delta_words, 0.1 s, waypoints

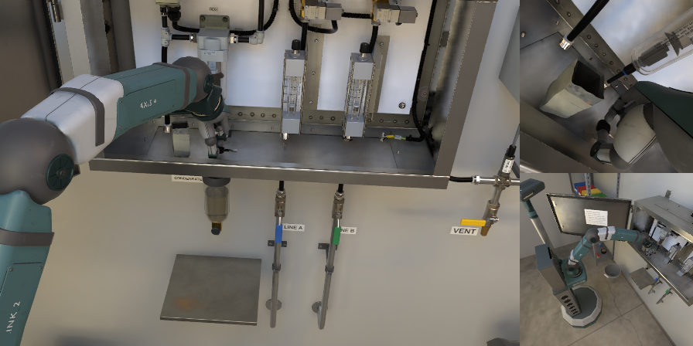R -65 573 936, 15 99 -2, 21 -1 98, 8, tips 17 30 106, 18 62 108, 6 44 65. Camera 584, 2 55 83, 100 -3 0

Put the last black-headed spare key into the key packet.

R up 25 tipaway 5 cw 8 tipleft 4 close 2t499501499i500497499m500500502
